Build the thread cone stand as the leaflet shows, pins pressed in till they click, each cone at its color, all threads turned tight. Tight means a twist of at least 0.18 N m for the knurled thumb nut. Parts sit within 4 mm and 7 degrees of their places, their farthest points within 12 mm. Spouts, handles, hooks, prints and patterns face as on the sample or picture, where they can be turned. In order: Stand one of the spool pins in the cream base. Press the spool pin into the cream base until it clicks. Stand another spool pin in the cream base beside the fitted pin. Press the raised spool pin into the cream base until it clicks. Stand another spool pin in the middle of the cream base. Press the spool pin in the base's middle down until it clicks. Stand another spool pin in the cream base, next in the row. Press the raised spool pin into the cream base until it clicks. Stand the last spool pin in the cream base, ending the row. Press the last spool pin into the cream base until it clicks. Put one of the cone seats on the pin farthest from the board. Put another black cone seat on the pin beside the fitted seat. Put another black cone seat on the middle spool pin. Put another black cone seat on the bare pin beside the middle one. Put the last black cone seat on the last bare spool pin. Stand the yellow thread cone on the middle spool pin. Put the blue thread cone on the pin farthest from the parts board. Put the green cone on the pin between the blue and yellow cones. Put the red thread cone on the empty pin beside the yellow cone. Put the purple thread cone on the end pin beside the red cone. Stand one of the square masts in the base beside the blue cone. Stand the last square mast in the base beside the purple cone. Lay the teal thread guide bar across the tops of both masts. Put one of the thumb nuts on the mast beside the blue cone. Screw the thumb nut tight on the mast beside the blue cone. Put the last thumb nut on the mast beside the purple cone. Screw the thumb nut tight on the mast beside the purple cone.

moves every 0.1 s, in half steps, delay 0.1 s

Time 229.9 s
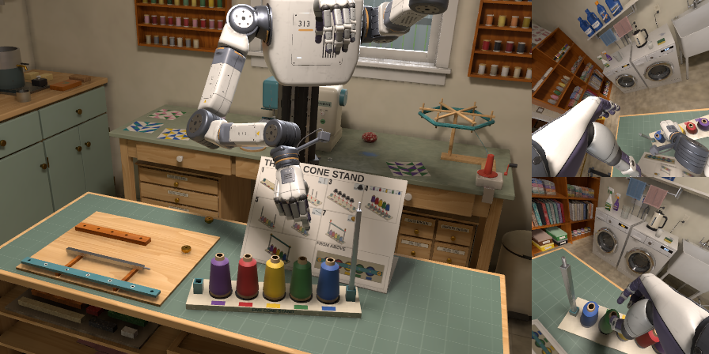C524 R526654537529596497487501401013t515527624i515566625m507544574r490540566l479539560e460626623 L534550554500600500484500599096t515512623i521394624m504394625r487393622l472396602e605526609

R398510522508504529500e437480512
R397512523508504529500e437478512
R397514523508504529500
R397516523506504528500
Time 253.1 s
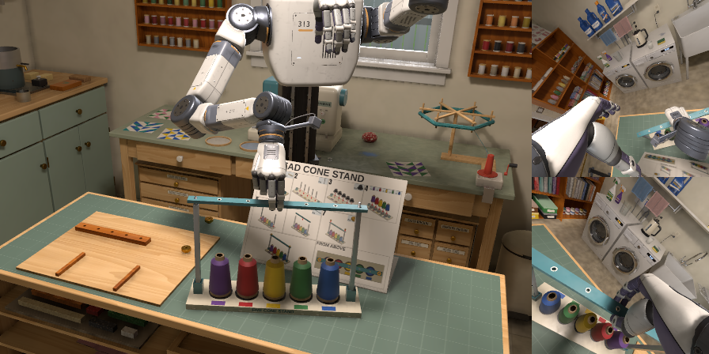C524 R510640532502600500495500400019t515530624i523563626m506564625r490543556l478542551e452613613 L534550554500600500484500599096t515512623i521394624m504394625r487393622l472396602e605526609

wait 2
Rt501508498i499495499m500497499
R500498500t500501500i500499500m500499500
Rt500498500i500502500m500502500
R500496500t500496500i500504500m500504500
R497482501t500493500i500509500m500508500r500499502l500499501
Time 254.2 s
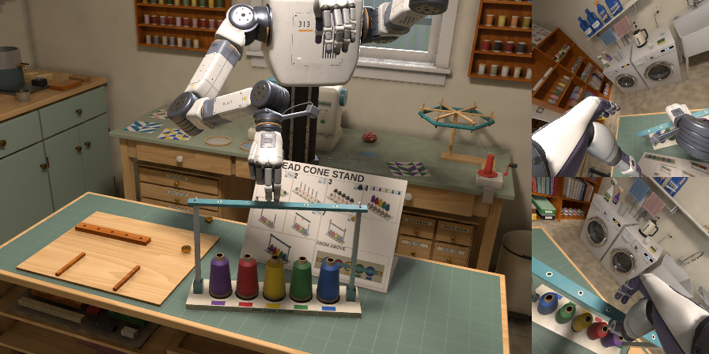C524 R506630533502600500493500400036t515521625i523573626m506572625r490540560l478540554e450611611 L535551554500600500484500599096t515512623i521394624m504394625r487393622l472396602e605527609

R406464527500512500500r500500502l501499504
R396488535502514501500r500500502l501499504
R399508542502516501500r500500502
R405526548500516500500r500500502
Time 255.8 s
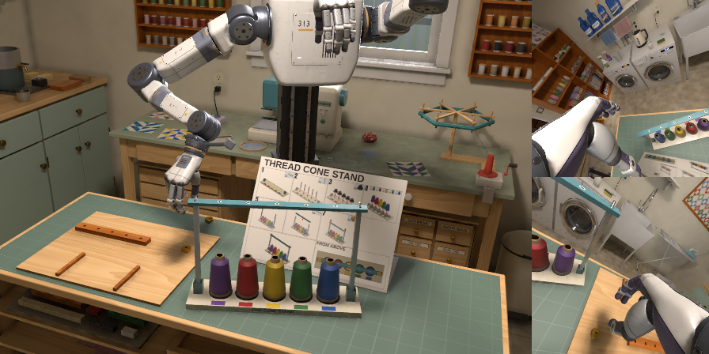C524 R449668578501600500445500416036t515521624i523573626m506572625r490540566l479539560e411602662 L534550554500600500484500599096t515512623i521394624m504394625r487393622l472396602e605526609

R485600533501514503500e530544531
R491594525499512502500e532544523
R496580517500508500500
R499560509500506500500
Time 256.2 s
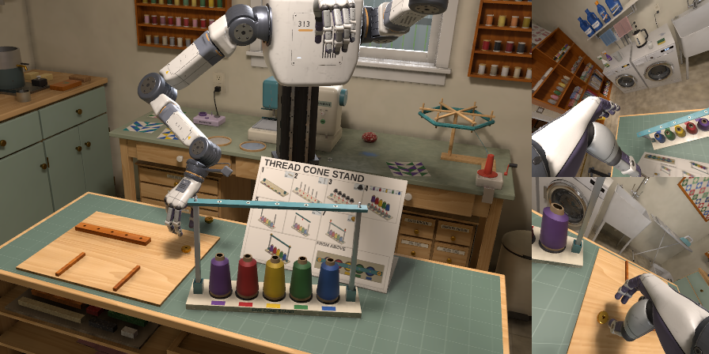C524 R447689585500600500437500422036t515521624i523573626m506572625r490540566l479539560e416611669 L534551554500600500484500599096t515512623i521394624m504394625r487393622l472396602e605526609

R499540502
R499528502500502500500
R500520500
R500512500
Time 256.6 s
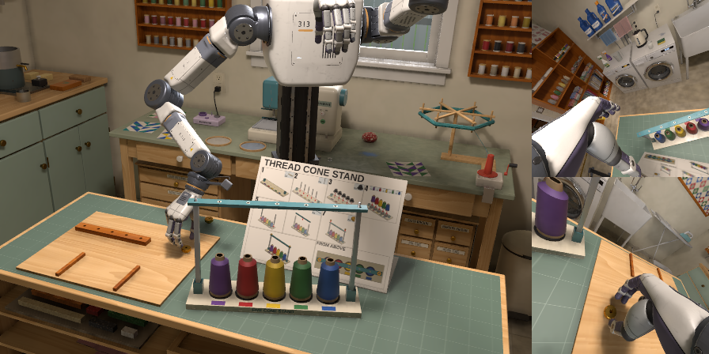C524 R447697586500600500436500424036t515521624i523573626m506572625r490540566l479539560e421616670 L534550554500600500484500599096t515512623i521394624m504394625r487393622l472396602e605526609

hold
hold
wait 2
R500512500
R500524500t500505500i500493500m500496501
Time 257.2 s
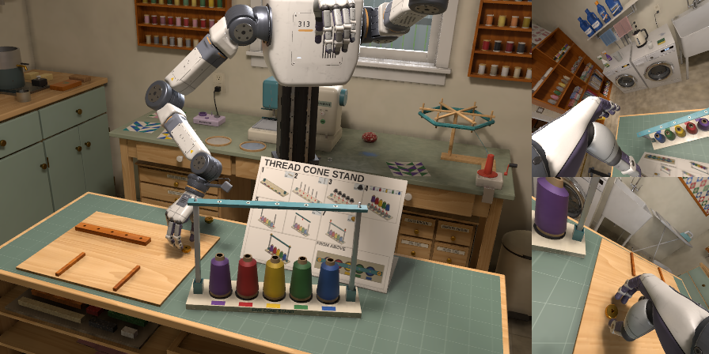C524 R447698586500600500436500424036t515521624i523573626m506572625r490540566l479539560e422617670 L534550554500600500484500599096t515512623i521394624m504394625r487393622l472396602e605526609

R500528500
R500524500t500505500i500493499m500495500
R500514500t500505500i500493500m500494500
Rt500505500i500494500m500494500
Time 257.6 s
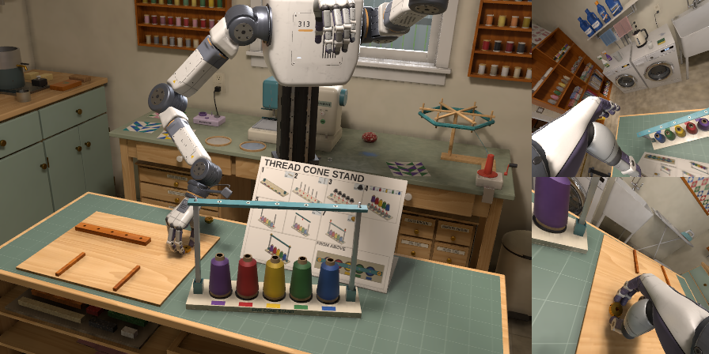C524 R447703586500600500436500424025t515526624i523566626m506568626r490540566l479539560e424619670 L534550554500600500484500599096t515512623i521394624m504394625r487393622l472396602e605526609

Rt501500500i500500499m500495500
Ri500501499m500494499
Rm500497499
Rt501508499i499495500r500500499
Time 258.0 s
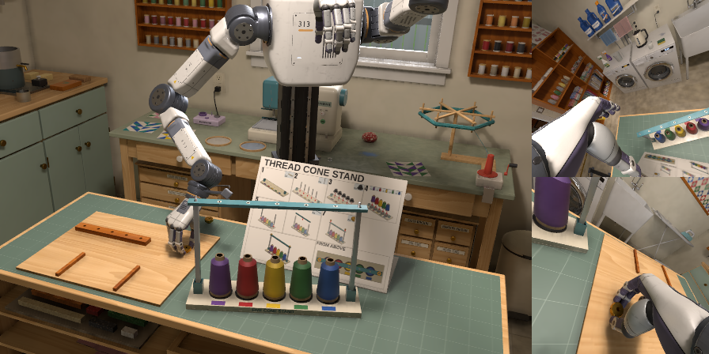C524 R447704586500600500436500424021t515526625i524564625m506562626r490540566l479539560e424620670 L535550554500600500484500599096t515512623i521394624m504394625r487393622l472396602e605526609

Rt501514497i499492499m500497498r500500497l501500498
Rt501518495i499491497m500495497l501500497
R500500500t501516495i499491497m500494497r500500497
R500484500500498500500m500493498r500500497l501500497
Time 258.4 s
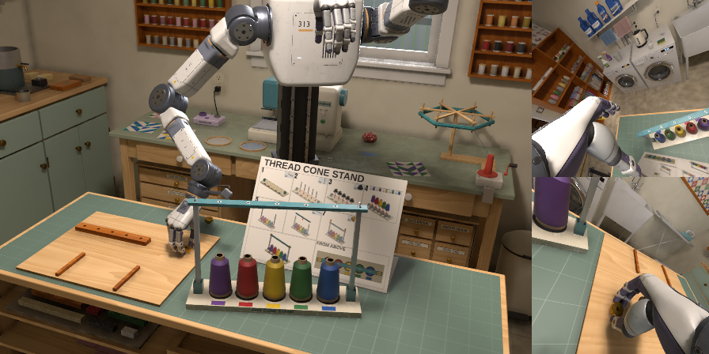C524 R447704586500600500436500424018t514529624i524563626m506561625r490540564l479539558e424620670 L535550554500600500484500599096t515512623i521394624m504394625r487393622l472396602e605526609

R503462499500492500500t503515496i498490498r500500497
R512436493500482500500r500500497l500500498e463460490
R524420489500472500500t503513496i498491497m499494497r500501497l500500498e455448481
R536416485500466500500t503515496i499490497m499494497l500501498e459448476
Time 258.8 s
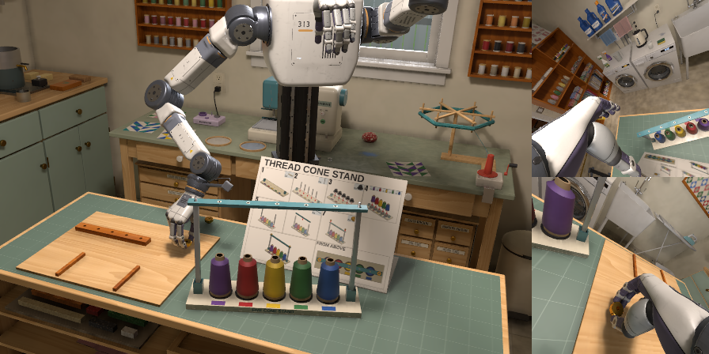C524 R448696585500600500441500419018t514529624i524563626m507561625r490540560l479539555e420615670 L534550554500600500484500599096t515512623i521394624m504394625r487393622l472396602e605526609

R545420479500464500500r500501498l500501498e466454471
R550424475500464500500r500501498
R552428474500462500500m500495498l500501499
R555432474500462500500
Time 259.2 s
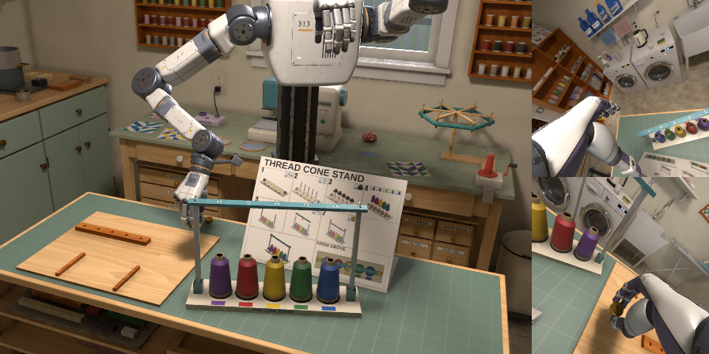C524 R457679581500600500463500407017t515529624i525563626m506560625r490541557l479540552e413605664 L534550554500600500484500599096t515512623i521394624m504394625r487393622l472396602e605526609

R556436472500462500500r499501499l500501499
R557438470501462498500
R557442470501464498500
R559444472500464500500
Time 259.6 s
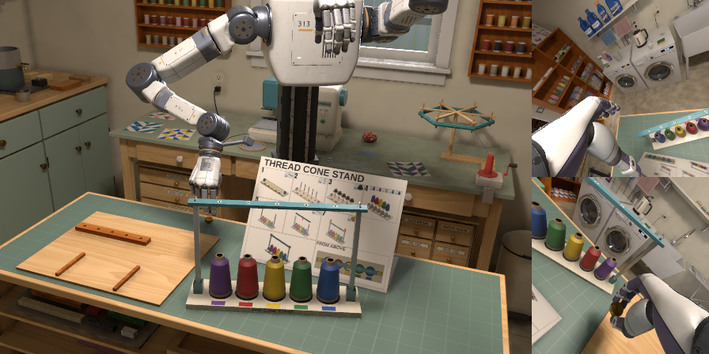C524 R469664575500600500491500400017t515529624i525563626m506560625r490542556l478541551e411601656 L534550554500600500484500599096t515512623i521394624m504394625r487393622l472396602e605526609

R562446471500464500500
R562448471500464500500
R562448471500462500500
R561450468500462500500i497489496r500501500l500501500
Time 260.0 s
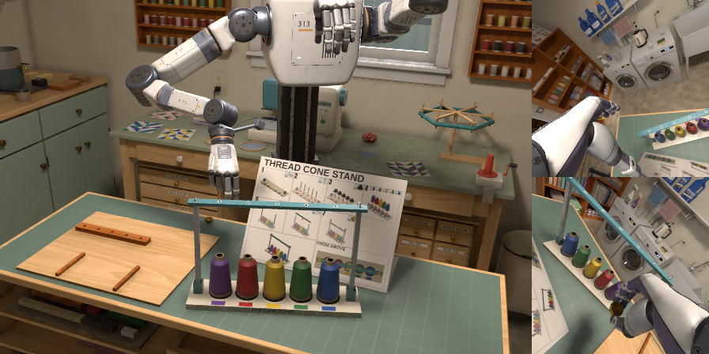C524 R482653569499600500518500402017t515529624i525563626m506560625r490542556l478541551e413601646 L534550554500600500484500599096t515512623i521394624m504394625r487393622l472396602e605526609

R561452468501464498500
R562456471501464498500
R563456469498462499500t503513497i499491497m500497499
R563456469498462499500t502511498i499492498m500498500
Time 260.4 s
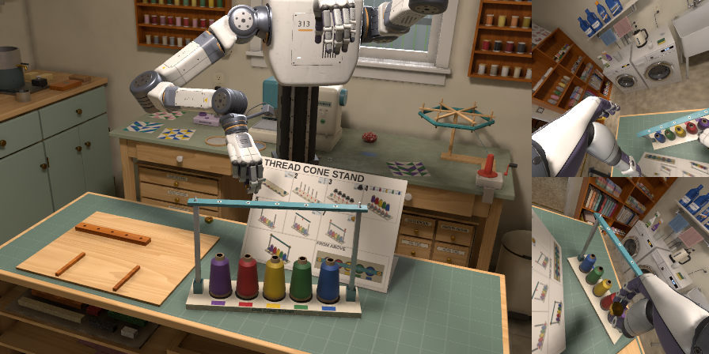C524 R495642562500600500545501411017t515529624i524563626m506560625r490543556l478542551e419602635 L534550554500600500484500599096t515512623i521394624m504394625r487393622l472396602e605526609

R562460471500464500500
R563462469500464500500
R563464469500464500500i498491497
R563464469500464500500
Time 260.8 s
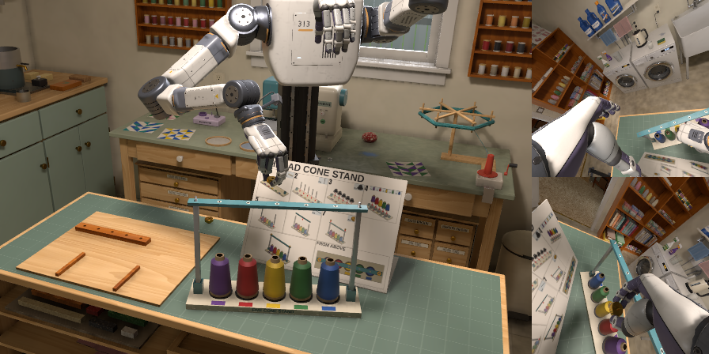C524 R509634555500600500568500427018t515529625i524563626m506561626r490543556l478542551e429603622 L534550554500600500484500599096t515512623i521394624m504394625r487393622l472396602e605526609

R563466469500464500500
R563468469499464497500t503512497m500497498
R560472470500464500500t503513496
R560474470500462500500t503514496i498490497m500496498
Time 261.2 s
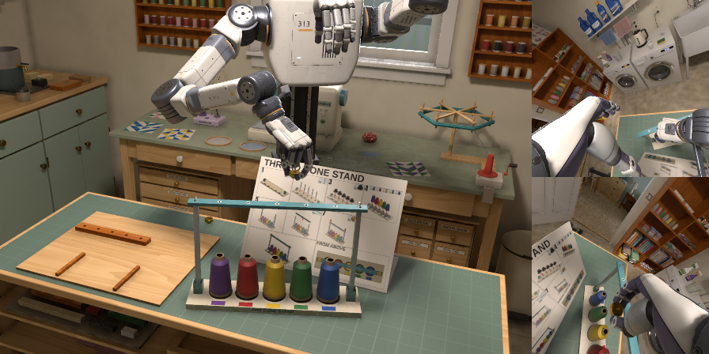C524 R522626548500600500585500448018t514528625i524563626m506560625r490543556l478542551e441602609 L534550554500600500484500599096t515512623i521394624m504394625r487393622l472396602e605526609

R559476472500462500500t503516495i498489496
R559478472498464499500t503515496
R559484472498464499500
R558488473500464500500
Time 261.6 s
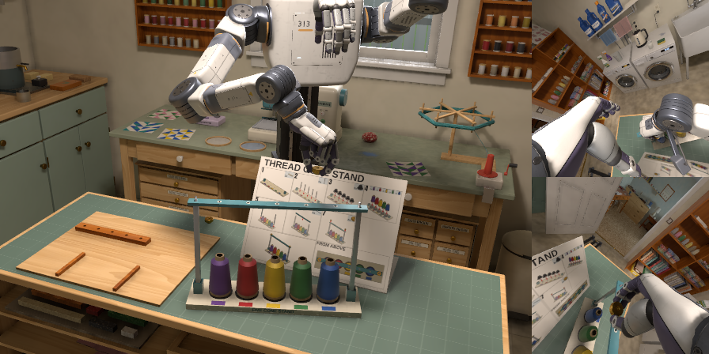C524 R535621542500600500596500474018t515529624i524563626m506560625r490543556l478542551e455597599 L534550554500600500484500599096t515512623i521394624m504394625r487393622l472396602e605526609

R556490472500464500500
R553498473500464500500
R552506474498462499500
R549516477498462499500
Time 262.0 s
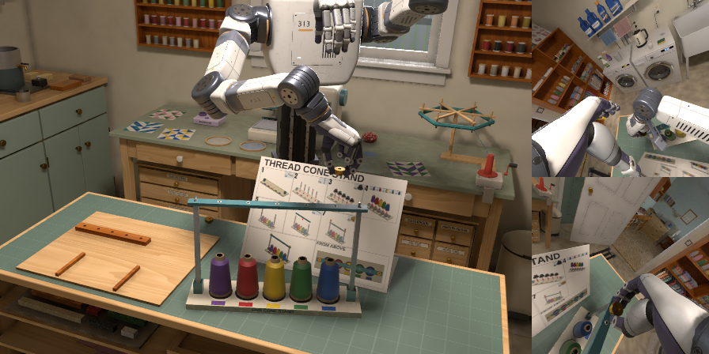C524 R547619536500600501600500500018t515529624i524563626m506560625r490543556l478542551e472591591 L534550554500600500484500599096t515512623i521394624m504394625r487393622l472396602e605526609

R539526480499466502500
R529538485499470502500
R518548490498474499500
R508546495498484499500
